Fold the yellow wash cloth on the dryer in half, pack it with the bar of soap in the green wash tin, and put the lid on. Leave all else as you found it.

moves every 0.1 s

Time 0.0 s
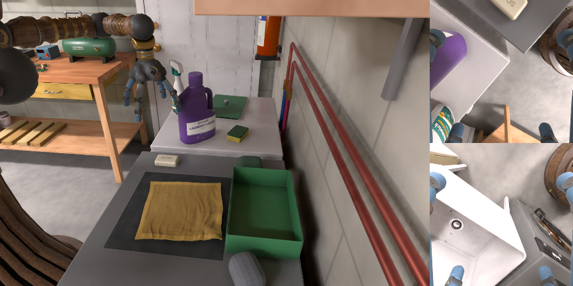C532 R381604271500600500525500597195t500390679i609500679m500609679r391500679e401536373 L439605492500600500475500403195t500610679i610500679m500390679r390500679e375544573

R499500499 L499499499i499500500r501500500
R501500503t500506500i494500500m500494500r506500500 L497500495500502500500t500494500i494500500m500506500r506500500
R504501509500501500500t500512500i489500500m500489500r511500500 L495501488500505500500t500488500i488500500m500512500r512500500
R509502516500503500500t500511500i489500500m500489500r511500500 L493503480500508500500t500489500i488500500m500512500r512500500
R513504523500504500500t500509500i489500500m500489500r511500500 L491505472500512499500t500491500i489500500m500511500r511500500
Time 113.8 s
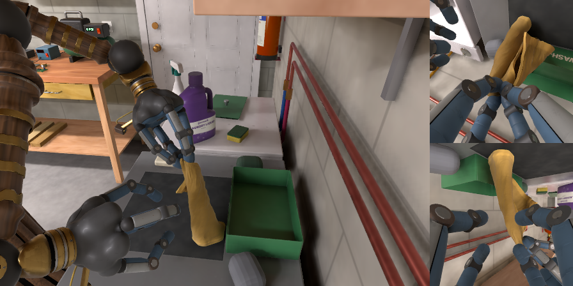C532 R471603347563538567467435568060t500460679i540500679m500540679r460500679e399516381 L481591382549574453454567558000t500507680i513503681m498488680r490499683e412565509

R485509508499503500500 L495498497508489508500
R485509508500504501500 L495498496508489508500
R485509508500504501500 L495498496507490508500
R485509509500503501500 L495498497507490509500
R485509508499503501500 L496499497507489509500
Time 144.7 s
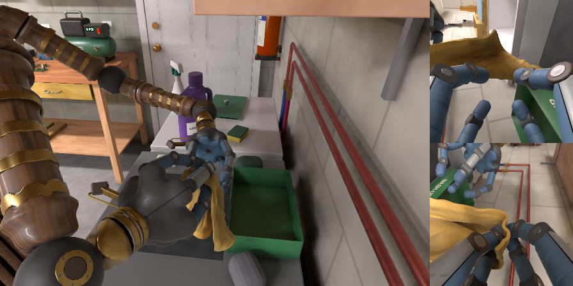C532 R493578350548519586568430478000t500494682i515505680m504513682r489502682e401507356 L498613386508527404428568513056t500538679i538500679m500462679r463500679e400583504

R497494499
R498494498
R498494498
R497494498
R497493498
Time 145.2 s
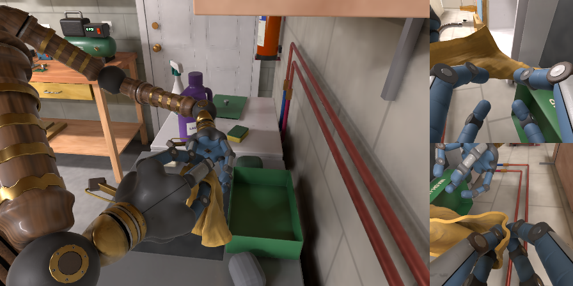C532 R493576350548519586568430478000t500494682i515505680m504513682r489502682e401505357 L498613386508527404428568513056t500538679i538500679m500462679r463500679e400583504

R497493498
R498493498
R498493498
R497494498
R497496498
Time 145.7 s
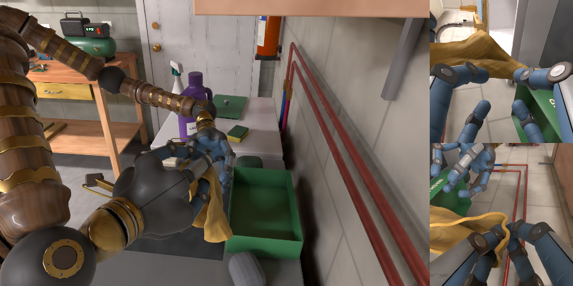C532 R493573349548520586568431478000t500494682i515505680m504513682r489502682e401503357 L498613386508527404428568513056t500538679i538500679m500462679r463500679e400583505

hold
hold
hold
hold
hold
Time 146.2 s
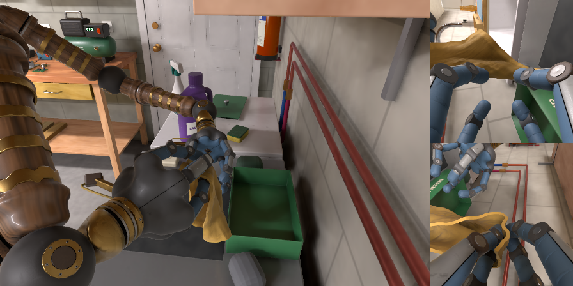C532 R493573349548520586568431478000t500494682i515505680m504513682r489502682e401503357 L498613386508527404428568513056t500538679i538500679m500462679r463500679e400583505

hold
hold
hold
hold
L499498492e508494492
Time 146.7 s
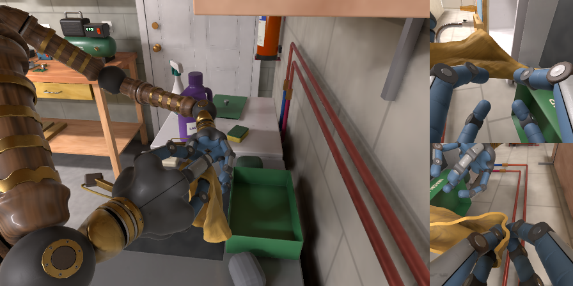C532 R493573349548519586568431478000t500494682i515505680m504513682r489502682e401503357 L498613386508527404428568513056t500538679i538500679m500462679r463500679e400583505

L500497483
L501497476500500499500
L501498473
L501498475
L500498478
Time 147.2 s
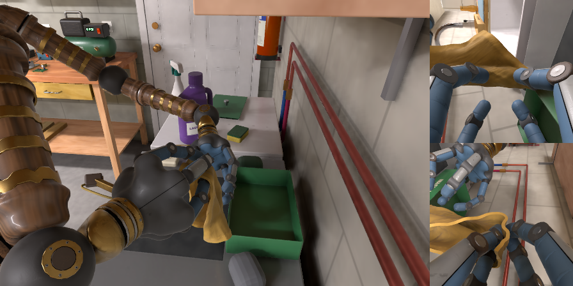C532 R493573349548519586568431478000t500494682i515505680m504513682r489502682e401503357 L499613374508527404428568513056t500538679i538500679m500462679r463500679e404581497

L499498482
L498498485e508494486
L498499486
L498498486
L498499486
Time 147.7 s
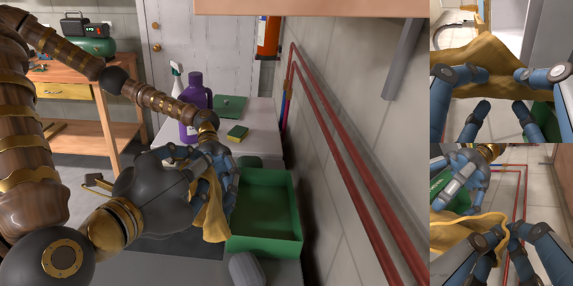C532 R493573349548519586568431478000t500494682i515505680m504513682r489502682e401503357 L500613366508527404428568513056t500538679i538500679m500462679r463500679e407579491

L498499485
L497499486
L497498486
L497499486
L497499488
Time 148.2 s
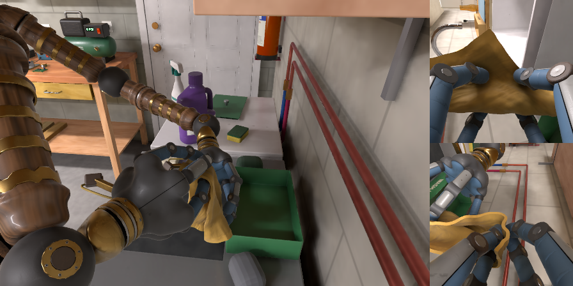C532 R493573349548519586568431478000t500494682i515505680m504513682r489502682e401503357 L500613358508527404428568513056t500538679i538500679m500462679r463500679e408578485

L497499493
hold
hold
hold
hold
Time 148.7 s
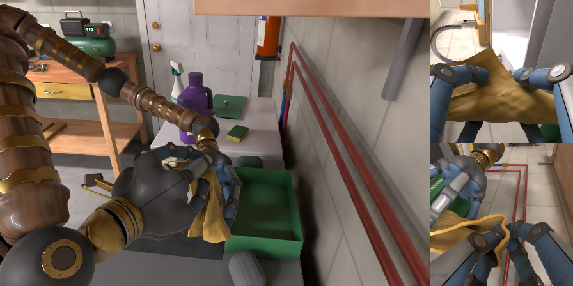C532 R493573349548519586568431478000t500494682i515505680m504513682r489502682e401503357 L499613356508527404428568513056t500538679i538500679m500462679r463500679e408578484

hold
hold
hold
hold
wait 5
Lt500497500i498500500m500503500r503500500
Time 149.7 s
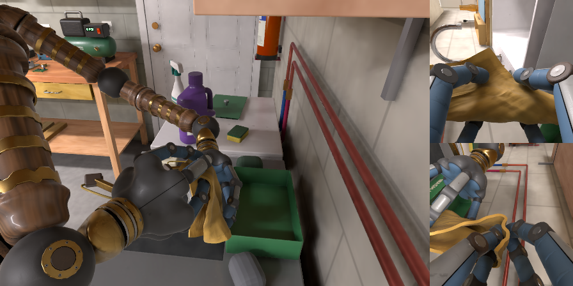C532 R493573349548519586568431478000t500494682i515505680m504513682r489502682e401503357 L499613356508527404428568513056t500538679i538500679m500462679r463500679e408578484

Lt500495500i495500500m500505500r505500500
Lt500495500
Lt500495500i495500500m500505500r505500500
Lt500495500i495500500m500505500r505500500
Lt500495500i495500500m500505500r505500500
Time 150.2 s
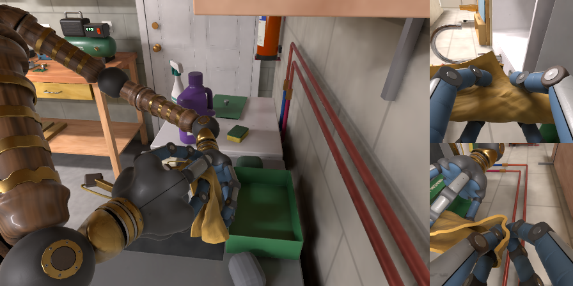C532 R493573349548519586568431478000t500494682i515505680m504513682r489502682e401503357 L499613356508527404428568513041t500530679i531500679m500469679r470500679e408578484

Lt500495500i495500500m500505500r505500500
Lt500495500i495500500m500505500r505500500
Lt500495500i495500500m500505500r505500500
Lt500495500i495500500m500505500r506500500
Lt500495500i495500500m500505500r506500500
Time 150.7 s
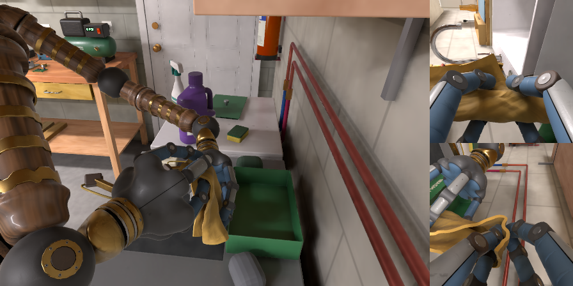C532 R493573349548519586568431478000t500494682i515505680m504513682r489502682e401503357 L499613356508527404428568513026t500522679i524500679m500476679r477500679e408578484

Lt500495500i495500500m500506500r506500500
Lt500495500i494500500m500506500r506500500
Lt500495500i494500500m500506500r506500500
Lt500494499i494500499m500506499r507500499
Lt500494499i493500499m500507499r508500498
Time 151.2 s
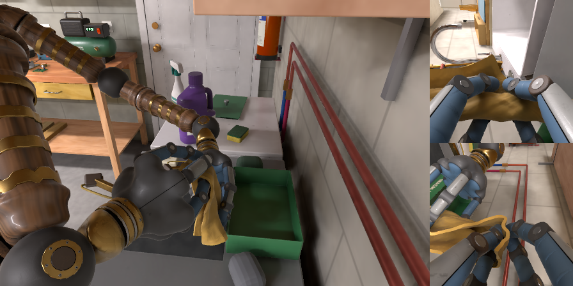C532 R493573349548519586568431478000t500494682i515505680m504513682r489502682e401503357 L499613356508527404428568513013t500516680i517500680m500483680r483499680e408578484

Lt500494499i493500499m500507499r508501498
L498498500t500493499m501507499r503501498
Lt500498499i492499499m501508499
Lt500496498i495499498m501505498r506502497
Lt500487492i480499488m501520488r522502489
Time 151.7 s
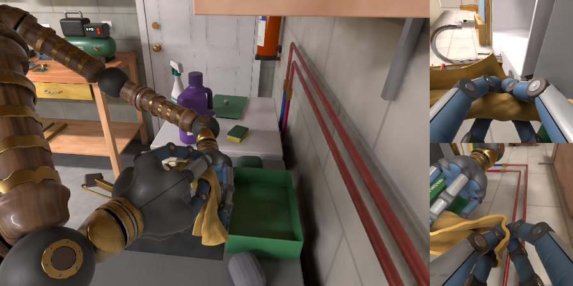C532 R493573349548520586568431478000t500494682i515505680m504513682r489502682e401503357 L499613356508527404428568513008t500514680i515502681m498486681r483498681e408578484

Lt500476485i467498476m502533476r535502478
Lt500470480i460497468m503541468r543502468
Lm503539469
Li462497470
Lt500473481
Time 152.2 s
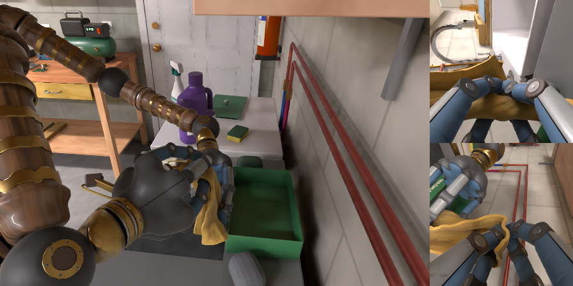C532 R493573349548520586568431478000t500494682i515505680m504513682r489502682e401503357 L499613356508527404428568513003t500511679i512503679m497489679r486496680e408578484

hold
hold
hold
hold
hold
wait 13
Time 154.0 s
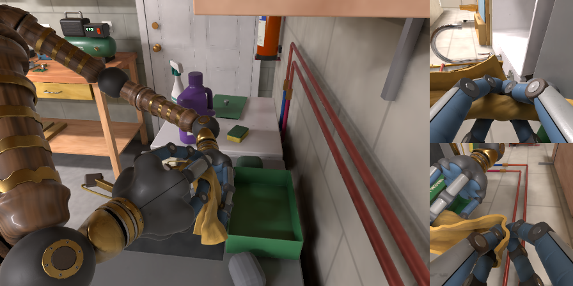C532 R493573349548520586568431478000t500494682i515505680m504513682r489502682e401503357 L499613356508527404428568513003t500511679i512503679m497489679r486496680e408578484

R498497500 L498498500500501498500
R499497501 L498498500501501496500
R499497502 L498499500501501496500
R499497502 L498499501501501496500
R499497501 L498499501501501496500
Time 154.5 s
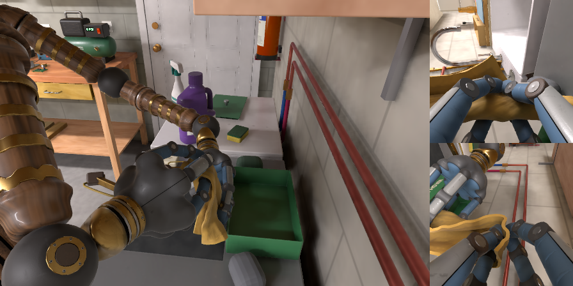C532 R493573350548520586568431478000t500494682i515505680m504513682r489502682e401503358 L499613357508527404432572515003t500511679i512503679m497489679r486496680e408578485

R499497501 L499498501501501496500
R499498501 L499498501501502496500e505494495
R499498501 L499499502501502495500
R499497502 L499499502501501495500
R499497502 L498499501501501496500
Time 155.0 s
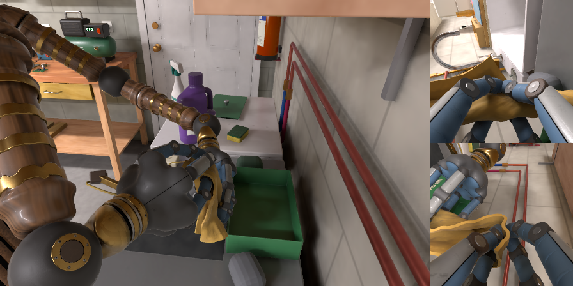C532 R494573351548520586568431478000t500494682i515505680m504513682r489502682e401503358 L500613358508528404439577517003t500511679i512503679m497489679r486496680e409578485

R499497501 L498499501501501496500
R499498501 L498499501501501496500
R500498501 L498499501501501496500
R500498502501500499500 L499499501501501495500
L499499501501501495500
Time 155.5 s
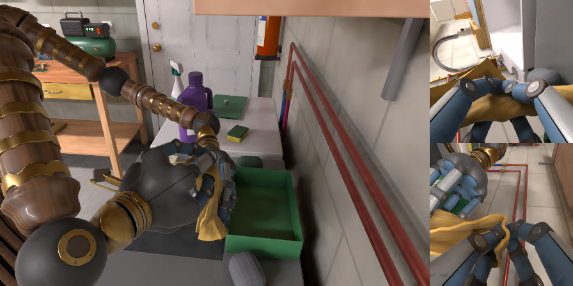C532 R495573353548519586568431478000t500494682i515505680m504513682r489502682e401503358 L500613358509529405445581520003t500511679i511503679m496489679r485497680e409578486

R499497501 L498499501501502496500
R499497502 L498499501500502496500
R499497502 L499499501500501495500
R499498501 L499499501501501495500
R499498501 L499499501501501496500
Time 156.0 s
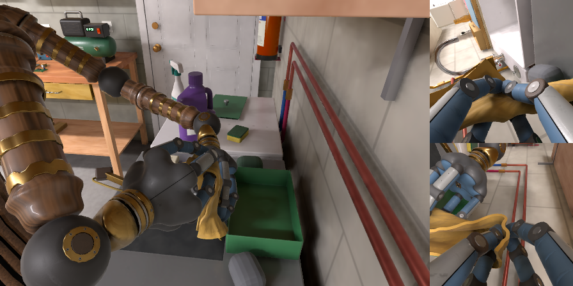C532 R495573354548519586568431477000t500494682i515505680m504513682r489502682e401503359 L500613359509529405452585522003t500511679i511503679m496489679r485497680e408578486

R500498502 L498499501501501496500
R500497502 L498499501501501495500
R499497502 L499499502500501495500
R499498501 L499499502500501496500
R499498501 L499499501501501496500
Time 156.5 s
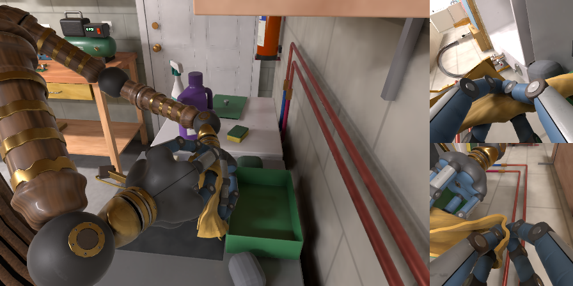C532 R496573355548519586568431477000t500494682i515505680m504513682r489502682e401503359 L500613360509529405459588523003t500511679i511503679m496489679r485497680e408579486

R500497501 L499499501501502495500
R500497502 L499499501500502495500
R499498502 L498499501500501495500
R499498502 L498499501501501495500
R499497502 L499499501501501495500e504494496
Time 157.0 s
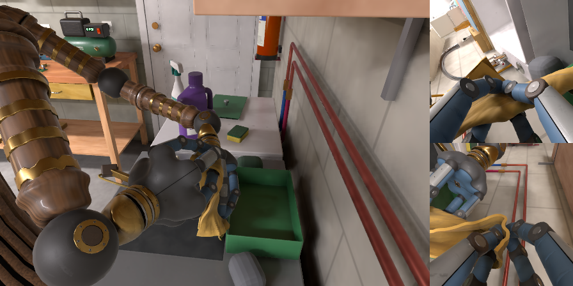C532 R497573356548519586568431477000t500494682i515505680m504513682r489502682e401503360 L501613361509529405467591525003t500511679i511503679m496489679r485497680e408579486

R500497502 L499499501500501496500
R500498502 L499499502500502496500
L498499501501502495500
R499497501 L499499501501501495500
R499497502 L499499501500501495500
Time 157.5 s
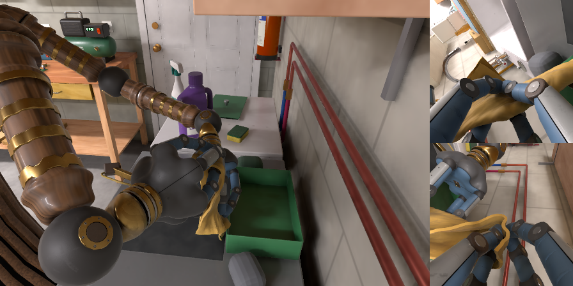C532 R497574357548519586568431477000t500494682i515505680m504513682r489502682e401503360 L501613362509529405475593526003t500511679i511503679m496489679r485497680e408579487

R500497502 L498499501500501495500
R500498502 L498499501500502495500
R500498502 L499499502501502495500
R500497502 L499499501501501495500
R499497502 L499499501500501495500
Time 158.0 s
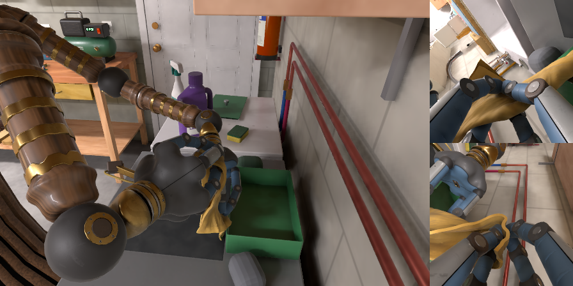C532 R498574359548519586568431477000t500494682i515505680m504513682r489502682e401503361 L501613362509529405483595527003t500511679i511503679m496489679r485497680e408579487

R499497502 L499499501500501495500
R500497502 L499499501500501495500
R500498501 L498499501500502495500
R500498501 L498500501500502495500
R500497502 L498500501500501495500
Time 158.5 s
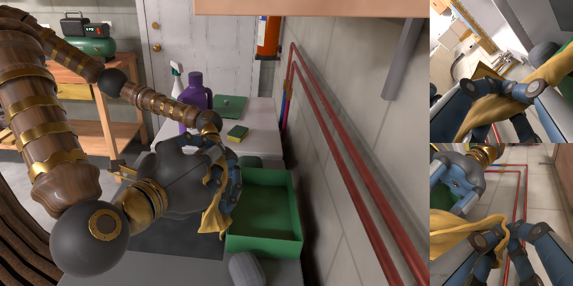C532 R499574360548519586568431477000t500494682i515505680m504513682r489501682e401503361 L502613363508527404492596527003t500511679i511503679m495489679r485497680e407580486

R499497502501500499500 L498499501500501495500
R499497502 L498499501500502495500
R499497501 L498499501501502495500
hold
R499497500 L498500500500500498500
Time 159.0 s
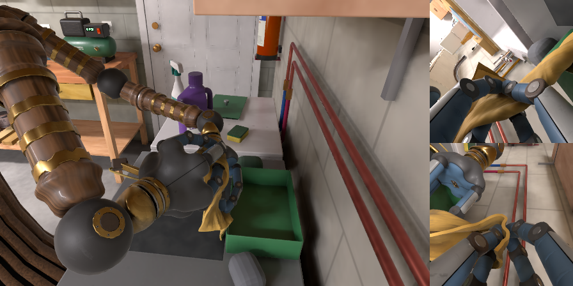C532 R499574361548519586568431477000t500494682i515505680m504513682r489501682e401504362 L502613364508527404498596527003t500511679i511502679m495489679r485497680e407580486

hold
hold
hold
hold
R498495499 L498497499
R498493499 L498494499
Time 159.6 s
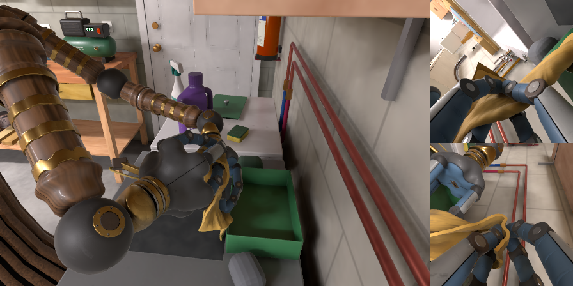C532 R499573361548519586568431477000t500494682i515505680m504513682r489501682e401503362 L502612364508527404498596527003t500511679i511502679m495489679r485497680e407580486

R498491500 L497493500
R498491500 L497492500
R498491500 L498491499
R499491499 L498491499
hold
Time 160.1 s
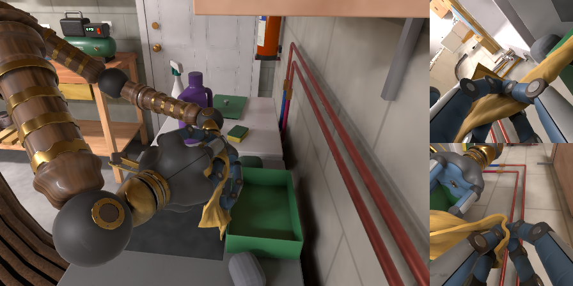C532 R500571361547519586569431477000t500494682i515505680m504513682r489501682e401501363 L502610364508527404497596527003t500511679i511503679m495489679r485498680e407580487

hold
L497494499
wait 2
R497494499 L498492499
R497491499 L498489499
R498490500 L498488499
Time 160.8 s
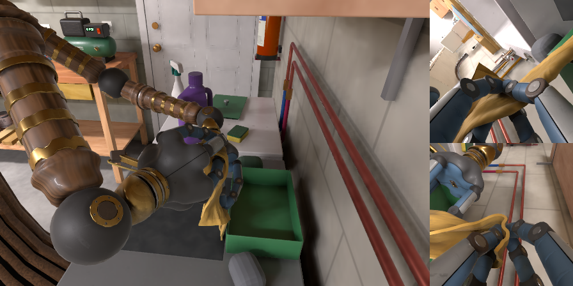C532 R500570361547519586569431477000t500494682i515505680m504513682r489501682e401500363 L502609364508527404497596527003t500512679i511503678m495489679r485498680e407580487

R498490500 L498487499e507492499
R498490499 L498486499
R497490499 L498485500t500471480
L497486499i464496471
hold
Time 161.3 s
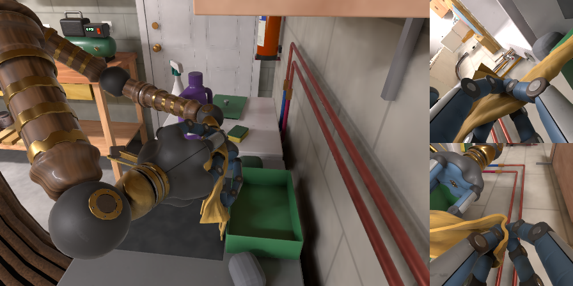C532 R500568361547519586569431477000t500493682i515505680m504513682r489500682e401498364 L502608364508527404496596527003t500514680i510504678m494491678r484500681e408579489

Lm506536471
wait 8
R498490499 L498486498
R498487499 L498483498
R498485499 L498481498
R497485500e501505497 L497481499
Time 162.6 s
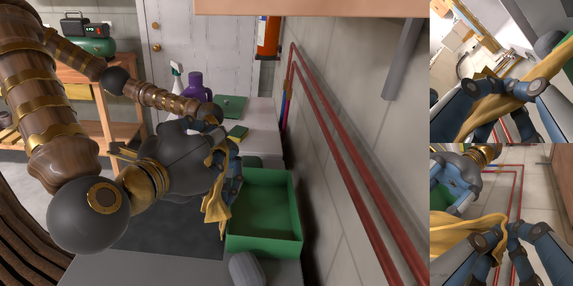C532 R500565361547520586569431478000t500493682i515504680m504513682r489500682e401497364 L502606364508527404496596527003t500515681i509505678m492492677r484503681e408578490

R497485500 L497480499
R497485500 L498479499
R497486499 Li466495473
Lt500467478
L497483498m511532474
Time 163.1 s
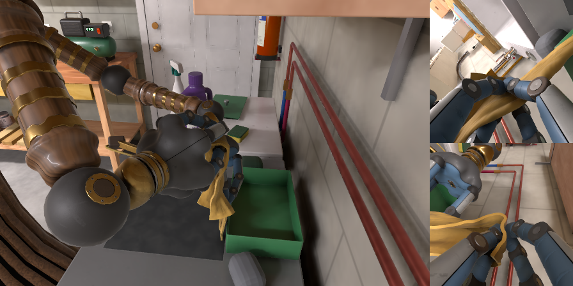C532 R500564361547520586569432478000t500493682i515504680m503513681r489499682e400495365 L502605364507528404496596527003t500517681i507505677m489494676r484506681e408578490

Rr544501464
hold
R497489499 L498482499
R497486499 L498480499
R497483499 L498478498
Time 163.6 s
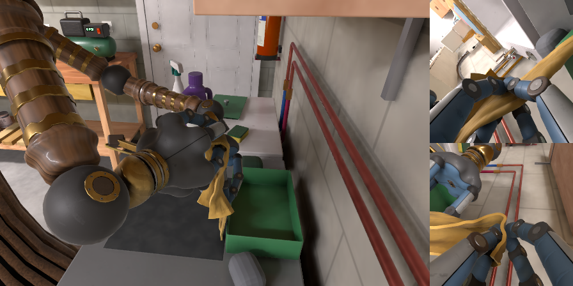C532 R500563361547520586570432478000t500493682i515504680m503512681r489499682e400495366 L502605364507528404495596528003t500517682i507505677m488495676r484507681e408578491

R496482499t500534477 L498477498
R496481499 L498476499
R497479499 L497475499
R497480499 L497475499
Lm514529476r544491467
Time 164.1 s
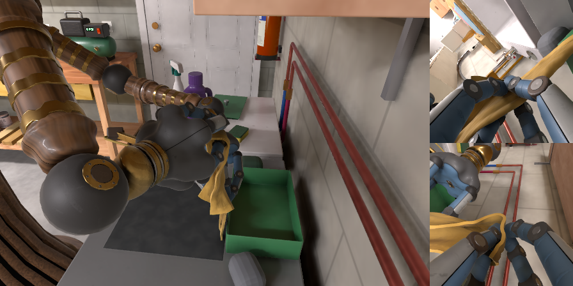C532 R500560361547521586570432478000t500492683i514504680m502511681r488497682e400492366 L502603365507528404495596528002t500519682i505505676m485498673r482510681e408577492

R496485498 Lm515528477
R496485498m498458466
hold
hold
L498479498
Li470495475
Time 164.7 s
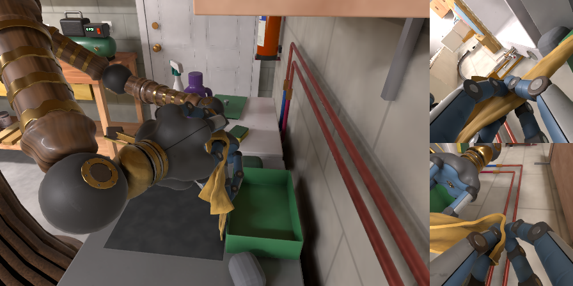C532 R500560361547521586570432478000t500492683i514504680m502511681r488496682e400492367 L502603364507528404495596528001t500519682i505505675m484499673r482511681e408577492

hold
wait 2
R497482498 L498477499
R497479498 L498474499
R496478498 L498473498
R496477499 L497472498m516526479
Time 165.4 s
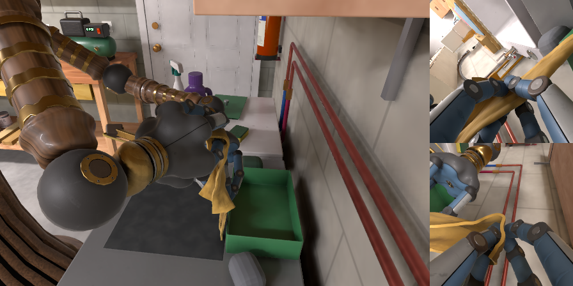C532 R500559361547521586570432478000t500490683i514503679m501510680r487494682e400491367 L502602364507529404495596528000t500520683i504505675m484500672r482512681e409577492

R496475499t500537476 L497470499t500463476
R496475499 L498469499
R495477499 Lm517524480
Rm501463469
Rt500541474i464498471
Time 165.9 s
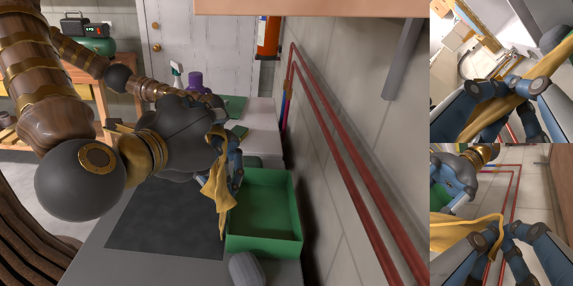C532 R500556361547522586570432479000t500487685i511502678m498506679r487490682e399489368 L502601364507529405494596529000t500521683i503506675m483502671r481515681e409576493

hold
hold
R496479498i464498472 L498472498
R496477498 L498471498
R495476498 L498470498
R495476499 L498470499
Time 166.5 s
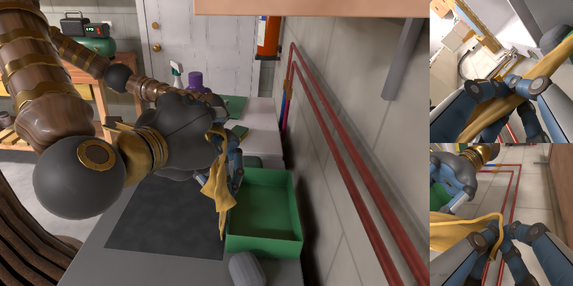C532 R500555361547522585570432479000t500486685i509502677m496505678r486488682e399488368 L502600364507529405494596529000t500521683i503506674m482503670r481516681e409576493

R495475499 L498470499
R495474499 L498470499i473494477
Lt500468478
hold
hold
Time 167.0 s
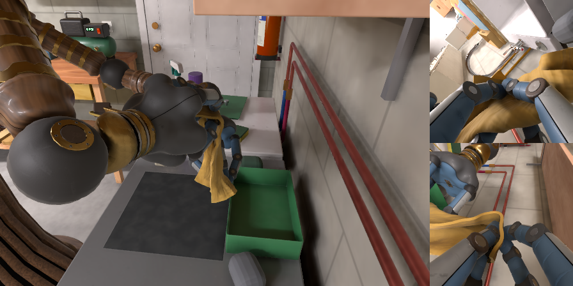C532 R498548361548519586568430477000t500488684i509503677m495505678r487489682e399487366 L501591364508527404499596527000t500515681i503501675m483500671r481510681e410574492

hold
L497501500
hold
hold
hold
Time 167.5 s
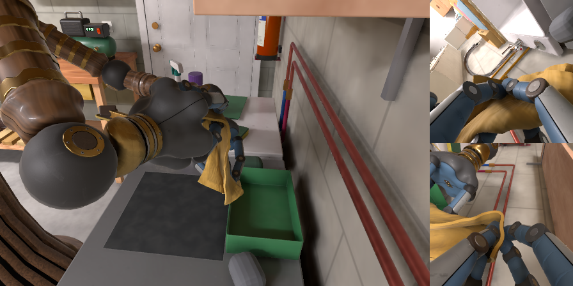C532 R499549361548518586568430477000t500488684i509503677m495505678r487489682e399487366 L502592364508527404500596527000t500515681i503501675m483500671r481510681e410574492

hold
hold
hold
hold
hold
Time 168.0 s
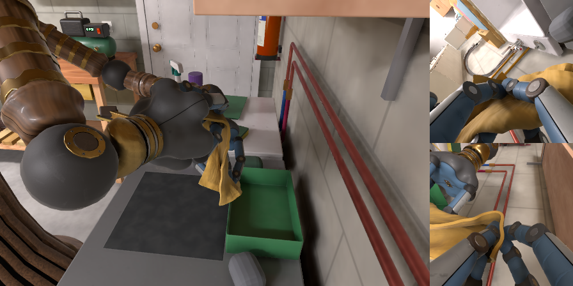C532 R500549361548518586568430477000t500488684i509503677m495505678r487489682e399487366 L502592364508527404500596527000t500515681i503501675m483500671r481510681e410574492

hold
hold
hold
hold
hold
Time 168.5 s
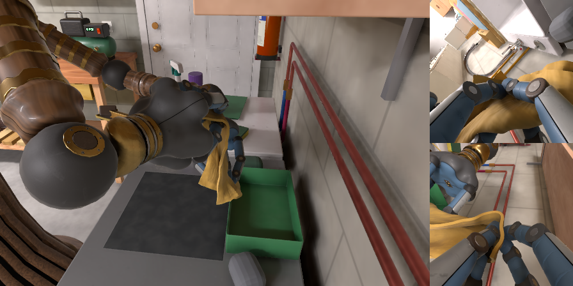C532 R499549361548518586568430477000t500488684i509503677m495505678r487489682e399487366 L502592364508527404500596527000t500515681i503501675m483500671r481510681e410574492

hold
hold
hold
hold
hold
